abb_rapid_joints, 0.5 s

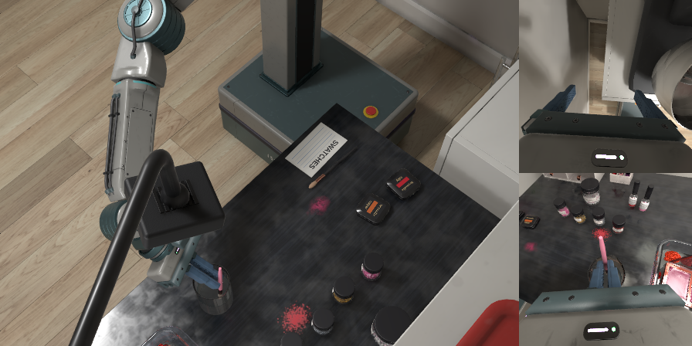R joints 3 65 37 121 -66 -92, 442 -824 107, 65 29 -70, 41 -91 0, 7. L joints 46 24 68 18 -115 -9, 685 463 228, 0 0 -100, 0 -100 0, 110. Torso joints 805. Camera 859 -1071 1280, -38 34 -86, 72 69 -4
T_ROB_R: MoveAbsJ [2.6,65.0,37.0,120.7,-65.8,-92.5], vmax, fine, tool0;
T_ROB_R: g_MoveTo 6.8;
T_ROB_L: MoveAbsJ [46.1,23.5,68.1,17.9,-115.4,-9.4], vmax, fine, tool0;
T_ROB_L: g_MoveTo 110.0;
Set_torso [805.4];

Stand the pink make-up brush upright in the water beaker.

T_ROB_R: MoveAbsJ [6.0,62.9,33.4,117.6,-67.0,-94.3], vmax, fine, tool0;
T_ROB_R: g_MoveTo 21.8;
